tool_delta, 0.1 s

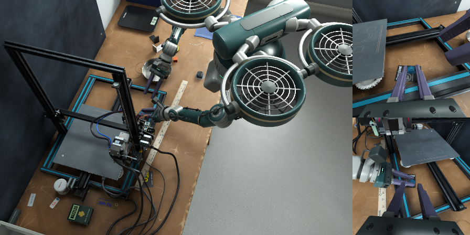R -154 1369 936, -44 68 -58, -80 0 60, 33. L -193 1458 888, -73 57 37, 45 0 89, 21. Camera 1472, -2 86 51, 100 2 0

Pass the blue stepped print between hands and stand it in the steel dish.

R500500500 L511501477500500500497
